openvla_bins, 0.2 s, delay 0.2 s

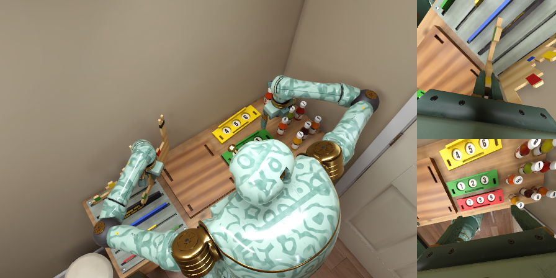R 269 -79 1350, 0 50 87, 83 -48 27, 104. L -230 151 1343, 0 50 87, -94 -29 16, 9. Base. Camera 2168, -1 -49 -87

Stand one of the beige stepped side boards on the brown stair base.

128 128 128 128 128 128 241 164 118 139 128 113 102 0 128 128 128
